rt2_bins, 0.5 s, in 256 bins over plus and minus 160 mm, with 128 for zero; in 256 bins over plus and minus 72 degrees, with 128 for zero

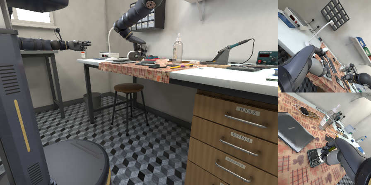R 548 -187 817, 10 -12 -99, 55 -82 16, 1, tips 15 39 124, 24 59 125, 6 52 124, -9 41 57, -21 41 51. L 470 230 905, 29 -96 0, -96 -29 0, 35, tips 15 -22 124, 24 -72 125, 6 -72 125, -10 -40 66, -22 -39 59. Base. Camera -283 -670 856, 82 49 -29, 52 -86 0

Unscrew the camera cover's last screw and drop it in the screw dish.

0 127 127 128 128 129 151 255 128 127 129 129 130 128 128 127 127 128 130 128 128 128 128 128 128 128 128 128 128 163 128 128 128 128 128 128 128 128 128 128 128 128 128 128 128 128 128 128
